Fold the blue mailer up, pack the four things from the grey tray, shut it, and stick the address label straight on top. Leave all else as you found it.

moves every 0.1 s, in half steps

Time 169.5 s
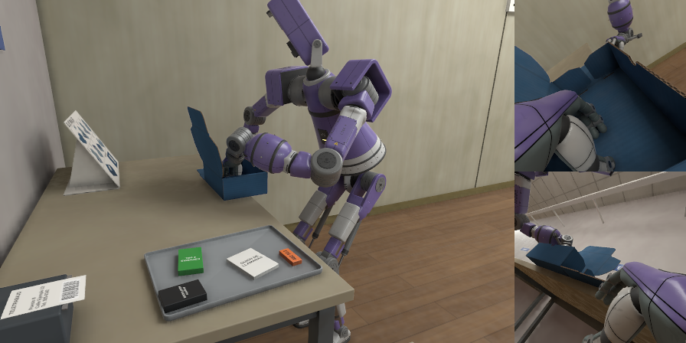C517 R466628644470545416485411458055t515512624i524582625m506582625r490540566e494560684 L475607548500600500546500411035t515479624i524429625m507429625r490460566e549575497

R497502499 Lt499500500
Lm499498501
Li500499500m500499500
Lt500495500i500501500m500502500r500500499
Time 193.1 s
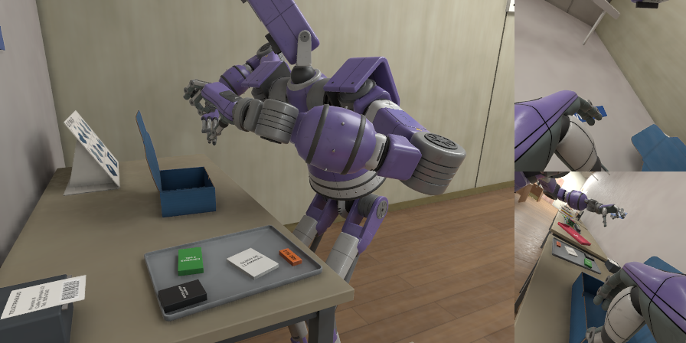C517 R455568572498594465495465406034t515522624i523571625m506571625r490540566e512490623 L465527444433547557546587482090t515506624i524401625m506401625r490460566e577545401

L453500434543446493500e518488500
L455520424536440487500
L459526422527440483500
L465528426518440482500e496494497
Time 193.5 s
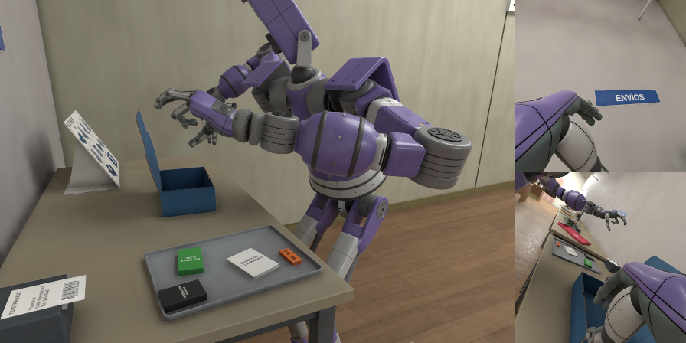C517 R455568572498594466495465406034t515522624i523571625m506571625r490540566e512490623 L456530427418543537553582523090t515506624i524401625m506401625r490460566e580543401

L474534431509442478500e488502499
L483552437506446471500e486504498
L498562444503452463500e486498498
L512574450502456457500e486496498
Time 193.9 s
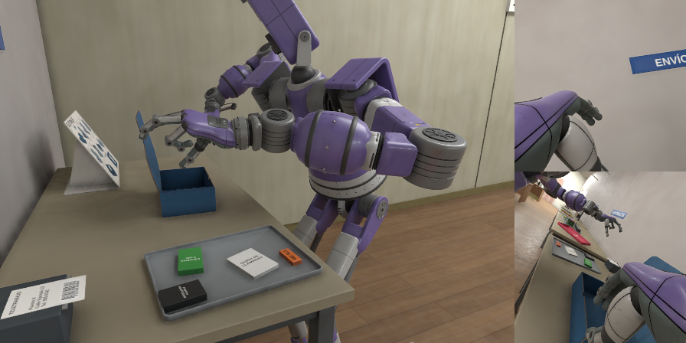C517 R455568572498594466495465406034t515522624i523571625m506571625r490540566e512490623 L454542414420560509557568546090t515506624i524401625m506401625r490460566e578543401

L525580459499460452500e486498498
L536584468497464448500e486498498
L545582479497470446500e486498498
L553578486496476444500e488496497
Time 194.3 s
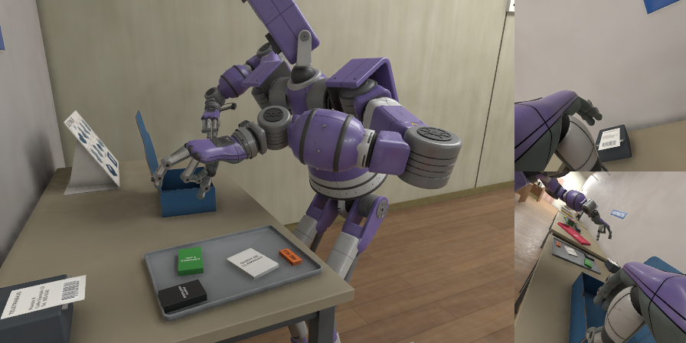C517 R455568572498594465495465406034t515522624i523571625m506571625r490540566e512490623 L461558408443582493564550558090t515506624i524401625m506401625r490460566e576542400

L561572493496482444500e486496498
L564562499495486447500e490498498
L565552502497490451500
L562544504497492453500
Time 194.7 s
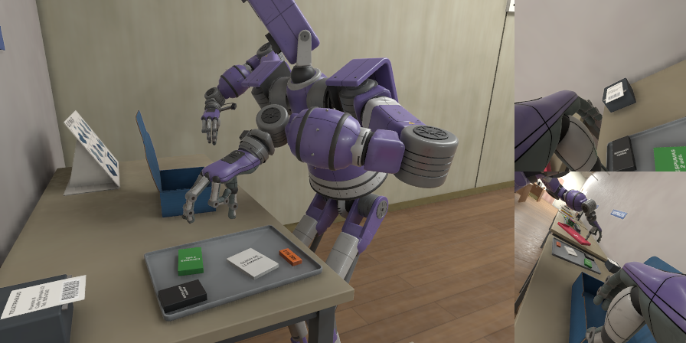C517 R455568572498594465495465406034t515522624i523571625m506571625r490540566e512490623 L477573407482597486572523565090t515506624i524401625m506401625r490460566e574542400

L555536505498494459500
L549528505498496463500
L545520505497498470500
L536514505498500477500
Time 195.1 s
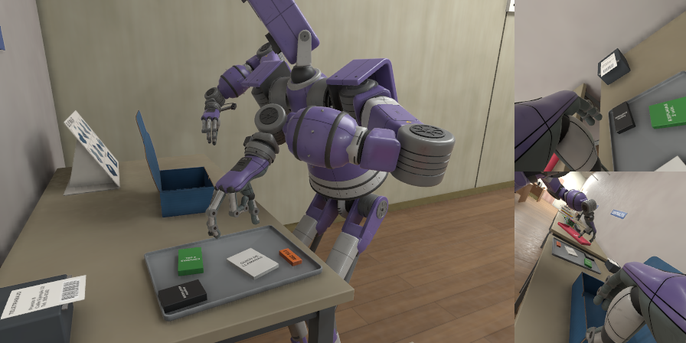C517 R455568572498594466495465406034t515522624i523571625m506571625r490540566e512490623 L488579408506598484574507566090t515506624i524401625m506401625r490460566e572541400

L526510503499500483500
L516504501499500489500
hold
hold
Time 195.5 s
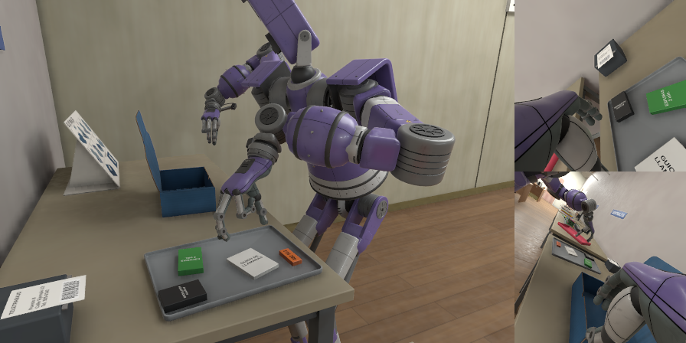C517 R455568572498594466495465406034t515522624i523571625m506571625r490540566e512490623 L491579408512598483575502566090t515506624i524401625m506401625r490460566e572541400

hold
L504532522t500501500i500499500m500499500
L509564547500498500500
L512582558
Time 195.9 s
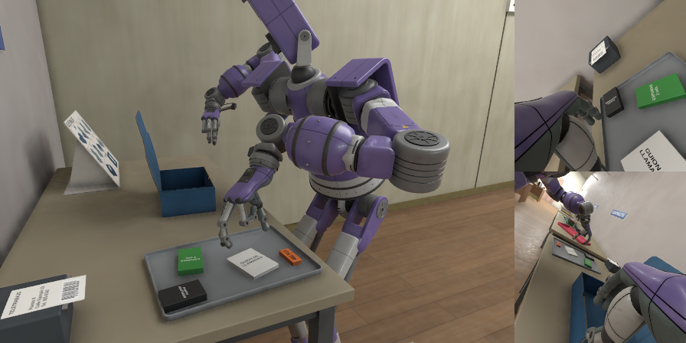C517 R455568572498594466495465406034t515522624i523571625m506571625r490540566e512490623 L493588414512598483574502567092t515507624i524400625m506400625r490460566e571544400

L511580557
L511574541
L507564523
L502552510
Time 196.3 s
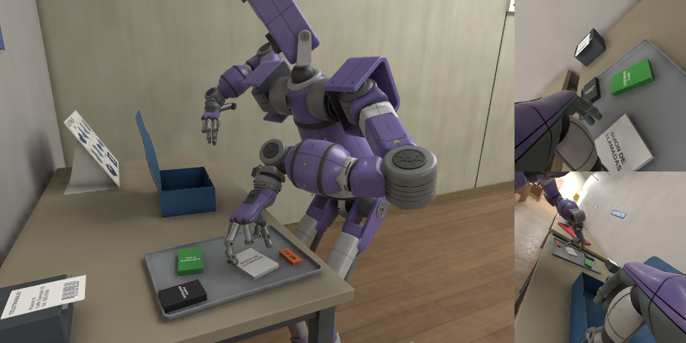C517 R455568572498594466495465406034t515522624i523571625m506571625r490540566e512490623 L494602421512598483574502567092t515507624i524400625m506400625r490460566e570553403

L502540504
L500522500
hold
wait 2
Lt500495500i500506500m500505500
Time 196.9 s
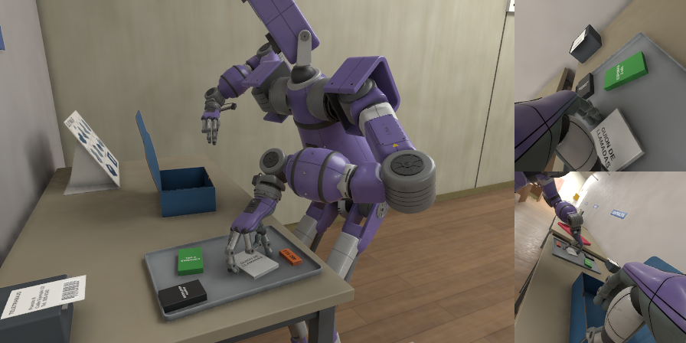C517 R455568572498594466495465406034t515522624i523571625m506571625r490540566e512490623 L494606422512598483574502567092t515507624i524400625m506400625r490460566e570555404

L500500500
Lt500495500i500506500m500505500
Lt500495500i500506500m500505500
Lt500495500i500506500m500505500
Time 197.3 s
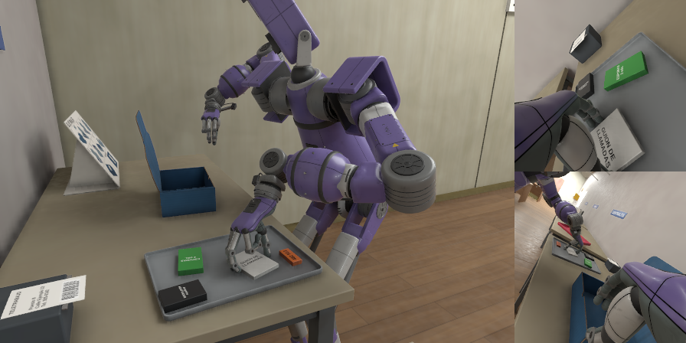C517 R455568572498594466495465406034t515522624i523571625m506571625r490540566e512490623 L494606422512598483574502567078t515500624i524408625m506406625r490460566e570555404

Lt500495500i500506500m500505500
Lt500501500i500501500m500505500
Lt500501500m500505500
Lt500498500i500502500m501500500
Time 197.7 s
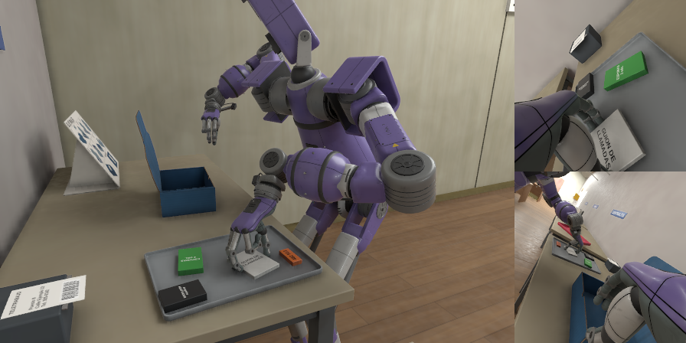C517 R455568572498594465495465406034t515522624i523571625m506571625r490540566e512490623 L494606422512598483574502567073t515499624i524411625m506411625r490460566e570555404

Lt500493500i500503500r500500499
Lr500499498
Lm499502500r500500497
Lt501496501i500504501r500500497
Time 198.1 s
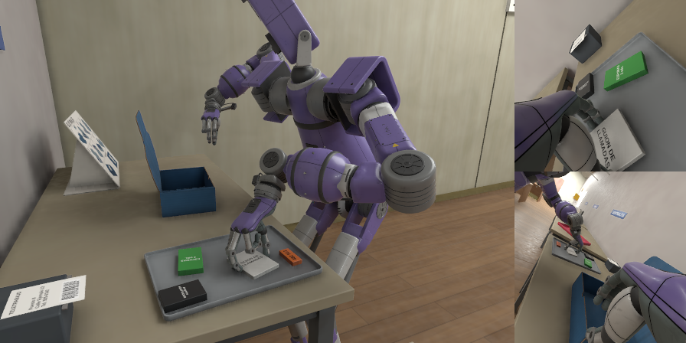C517 R455568572498594465495465406034t515522624i523571625m506571625r490540566e512490623 L494606422512598483574502567072t515497624i524411625m507410625r490459564e570555404

Lr500500498
Lm500502500
L500492500
L500474500
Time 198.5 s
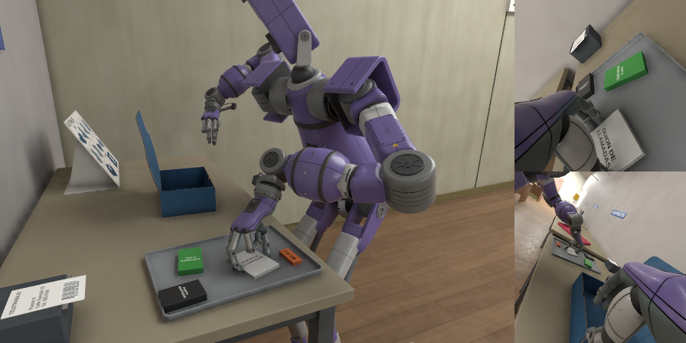C517 R455568572498594466495465406034t515522624i523571625m506571625r490540566e512490623 L494606422512598483574502567072t515498625i524412626m506411625r490459562e570555404

L500452500e493478490
L500436500e490470487
L492432506501504497500
L478436515501508497500
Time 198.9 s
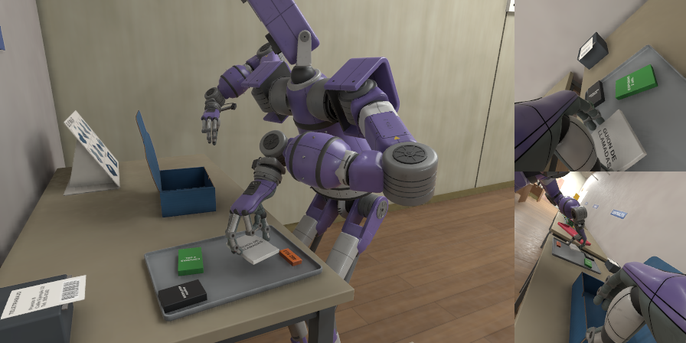C517 R455568572498594466495465406034t515522624i523571625m506571625r490540566e512490623 L494594422513598483575502566071t515498625i524412626m506412625r490459562e568550402

L470450521500518500500
L471470518500528500500
L475482516500536500500
L477488517500540500500
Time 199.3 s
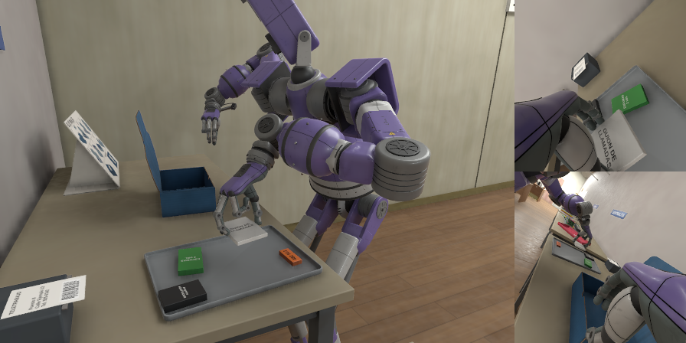C517 R455568572498594466495465406034t515522624i523571625m506571625r490540566e512490623 L488586426510598481586501552071t515498625i524412626m506412625r490459562e564548401

L479490521501540502500
L480490523501540502500
L477492526500540500500e500486496
L473492526500540500500
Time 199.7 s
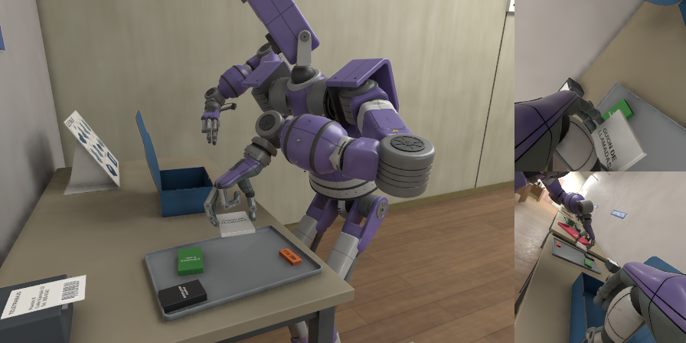C517 R455568572498594466495465406034t515522624i523571625m506571625r490540566e512490623 L483584430504598479597501525071t515498625i524412626m506412625r490459562e565546401

L471492527502540499500
L470494525503540501500
L470494525501540502500
L470492525501540502500
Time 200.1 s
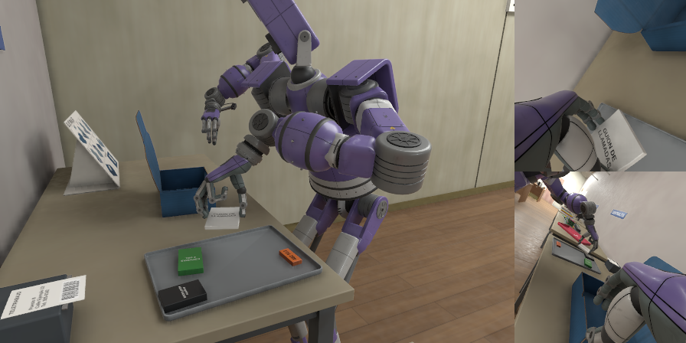C517 R455568572498594466495465406034t515522624i523571625m506571625r490540566e512490623 L477583436498598479600501496071t515498625i524412626m506412625r490459562e563545400

L470492525500540500500
L470492525500540500500
L468494526500540500500
L470494525501538502500
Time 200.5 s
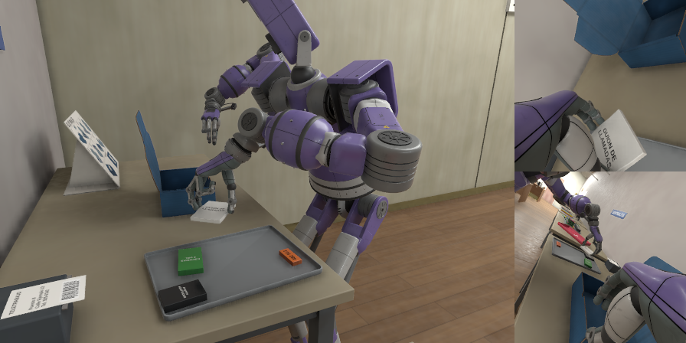C517 R455568572498594466495465406034t515522624i523571625m506571625r490540566e512490623 L470581441492598481595501468071t515498625i524412626m506412625r490459562e558544400

L470492525501540502500
L471492523500540500500
L470492525500540500500e464488504
L468494526500540500500
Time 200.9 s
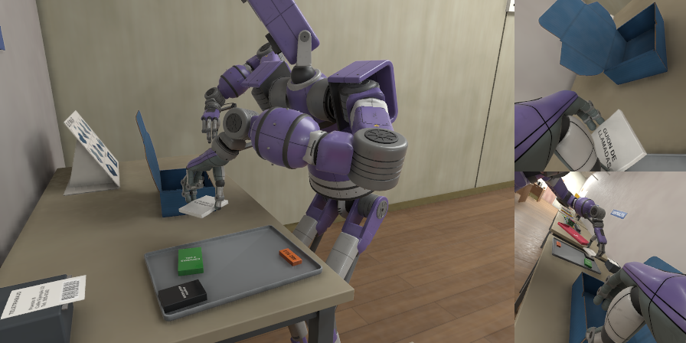C517 R455568572498594466495465406034t515522624i523571625m506571625r490540566e512490623 L464580447487598484582501443071t515498625i524412626m506412625r490459562e552543401

L470494525500540500500
L470494525500540500500
L470492525501540502500
L471494527501540502500
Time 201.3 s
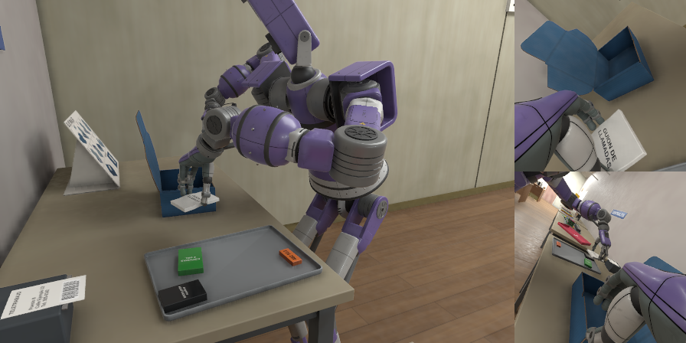C517 R455568572498594466495466406034t515522624i523571625m506571625r490540566e512490623 L458579452483598488565501424071t515498625i524412626m506412625r490459562e543542403

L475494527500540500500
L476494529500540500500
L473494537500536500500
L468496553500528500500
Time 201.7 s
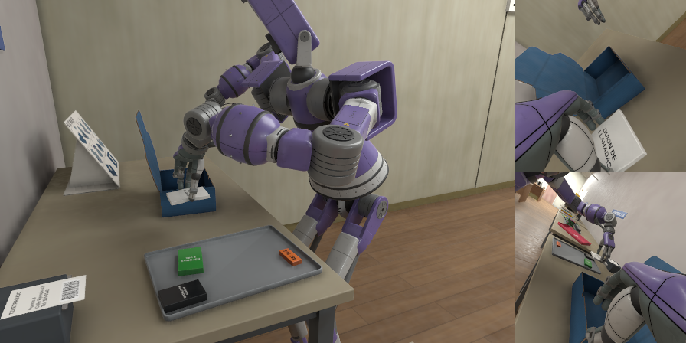C517 R455568572498594466495466406034t515522624i523571625m506571625r490540566e512490623 L452577459480598494538502408071t515498625i524412626m506412625r490459562e533543407

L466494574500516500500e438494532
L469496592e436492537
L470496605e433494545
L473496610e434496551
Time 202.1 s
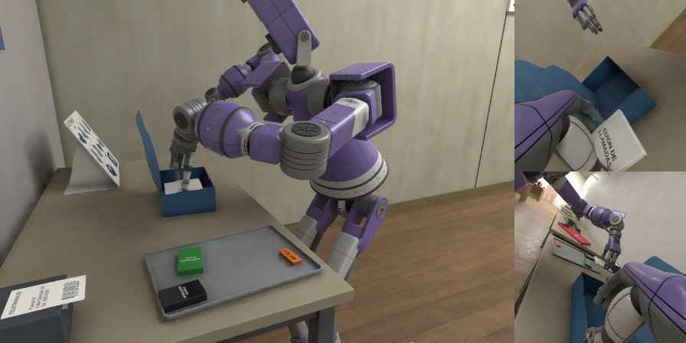C517 R455568572498594466495466406034t515522624i523571625m506571625r490540566e512490623 L445576477480598495531502405070t515497625i524412626m506412625r490459562e520542415

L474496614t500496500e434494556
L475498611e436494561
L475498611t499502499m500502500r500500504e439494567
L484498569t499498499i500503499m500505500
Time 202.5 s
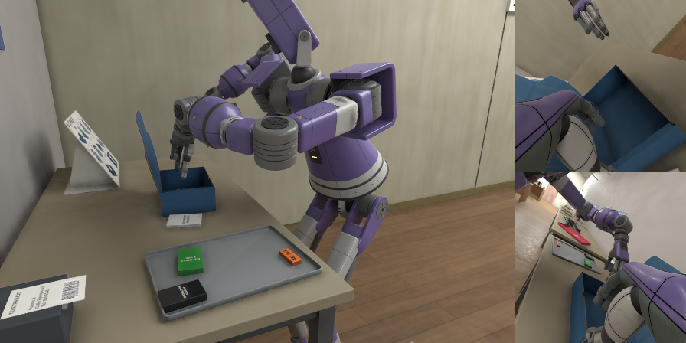C517 R455568572498594466495466406034t515522624i523571625m506571625r490540566e512490623 L440576500480598495532501405065t515494625i524415626m506413625r490460563e507540428

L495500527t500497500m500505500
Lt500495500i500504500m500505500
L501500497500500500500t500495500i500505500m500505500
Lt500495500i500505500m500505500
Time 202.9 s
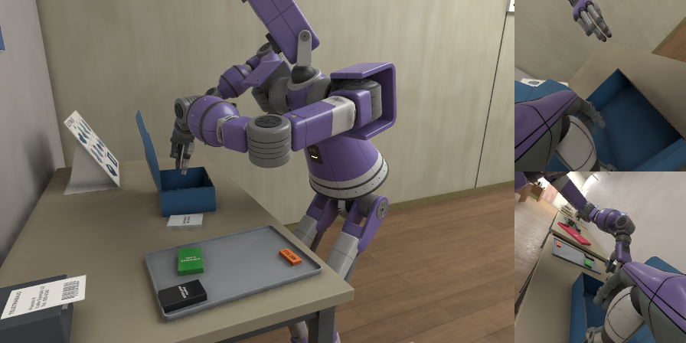C517 R455568572498594466495466406034t515522624i523571625m506571625r490540566e512490623 L439576503480598495532502405056t515490624i524419625m506419625r490459566e505540430

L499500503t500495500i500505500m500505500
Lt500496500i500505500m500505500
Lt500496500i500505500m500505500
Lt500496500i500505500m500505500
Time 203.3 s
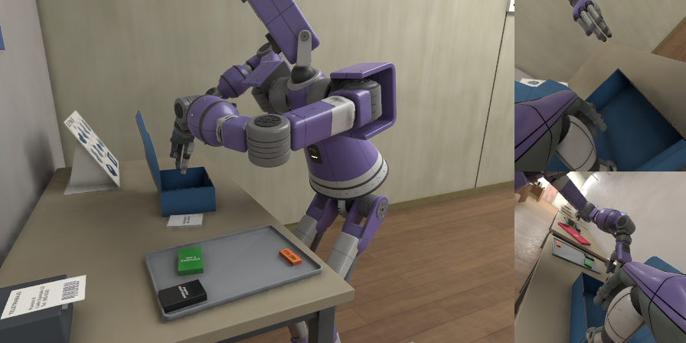C517 R455568572498594466495465406034t515522624i523571625m506571625r490540566e512490623 L439576504480598495532501405044t515484624i524426625m506425625r490459566e505540430

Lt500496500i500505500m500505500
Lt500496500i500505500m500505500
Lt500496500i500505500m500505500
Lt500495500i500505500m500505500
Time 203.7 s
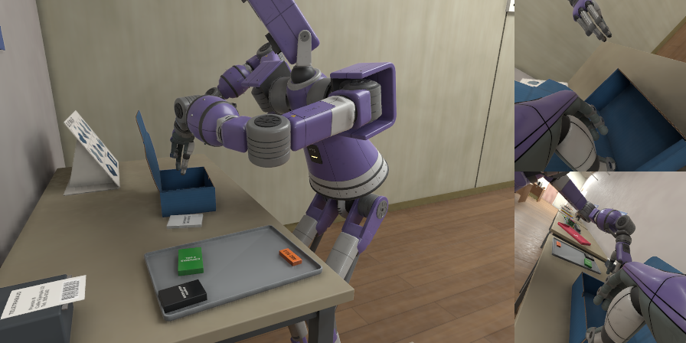C517 R455568572498594465495465406034t515522624i523571625m506571625r490540566e512490623 L439576504480598495532501405032t515479624i524433625m506432625r490459566e505540430

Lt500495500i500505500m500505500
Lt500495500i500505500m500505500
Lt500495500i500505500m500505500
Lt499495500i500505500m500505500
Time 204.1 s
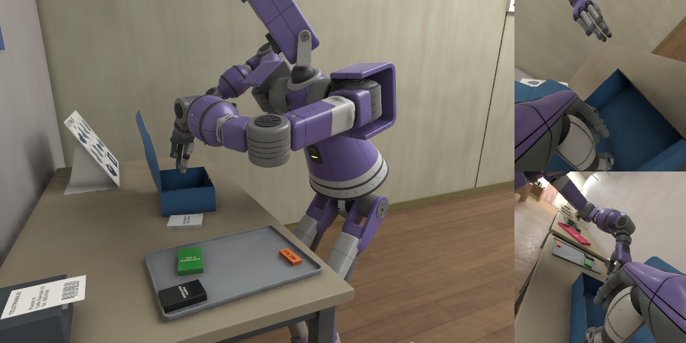C517 R455568572498594465495465406034t515522624i523571625m506571625r490540566e512490623 L439576504480598495532501405019t516473624i524439625m506439625r490459566e505540430

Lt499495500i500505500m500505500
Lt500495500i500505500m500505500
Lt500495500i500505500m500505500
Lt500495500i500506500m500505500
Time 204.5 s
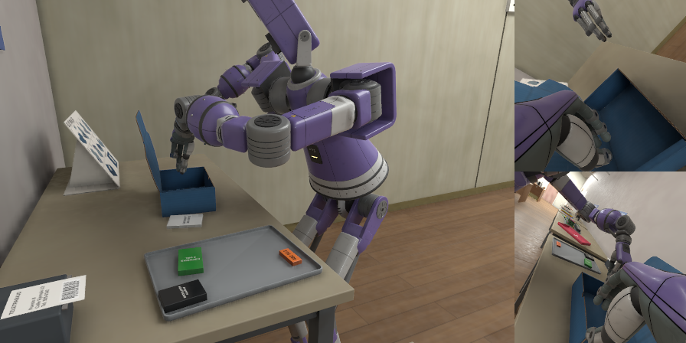C517 R455568572498594466495465406034t515522624i523571625m506571625r490540566e512490623 L439576504480598495532501405007t515467625i524445626m506445626r490459566e505540430

Lt500495500m500505500
L501500488501502497500t500504500i500488501m500491500
L506500471502506495500t500511500i500484500m500485499
L507502455501510493500t500516500i500478500m500485499
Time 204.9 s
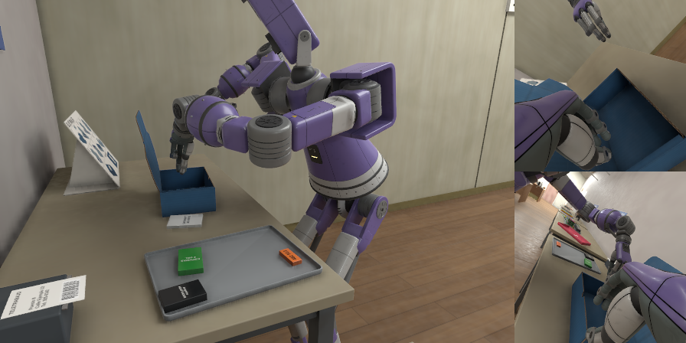C517 R455568572498594465495465406034t515522624i523571625m506571625r490540566e512490623 L440576501482598496530501405014t515469625i524439626m506440625r490459566e506540429

L509504449503510492500t500517500i499484499m500482500
L507504450503510492500t500518499i499483499m500480500
L508504452502510490500t500518499i500483499m500479500
L508502452500510491500t500518500i500482500m500481500
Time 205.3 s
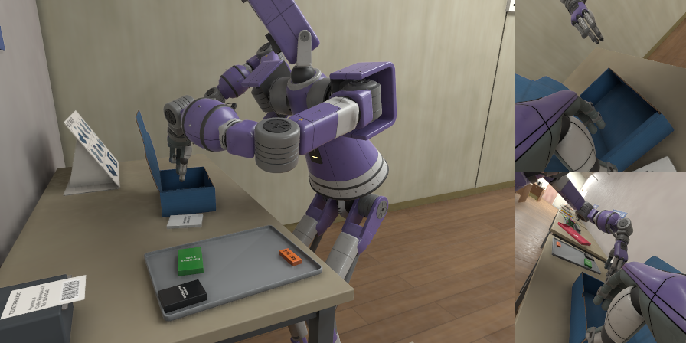C517 R455568572498594465495465406034t515522624i523571625m506571625r490540566e512490623 L442577491487599498523501403060t515490624i523416625m506416625r490459566e509542425

L508504452500510491500t500514500i500487500m500486500
L508504452503510492500i500492500
L508504452503510492500
L508504452502510490500
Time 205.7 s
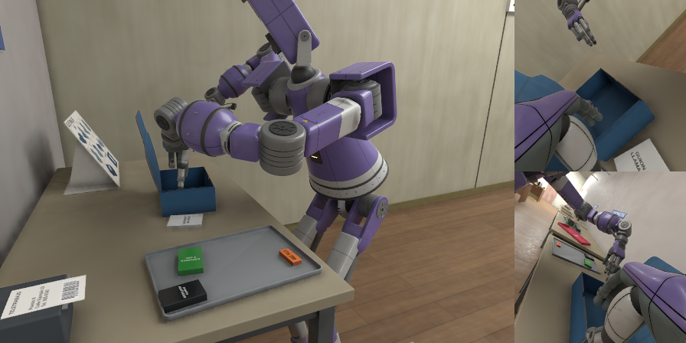C517 R455568572498594465495465406034t515522624i523571625m506571625r490540566e512490623 L444577482492600501517502401087t515504624i524402626m506402625r490459566e512542423

L506506457500510491500
L505512464501510493500e501496497
L505518469501508493500
L504526476
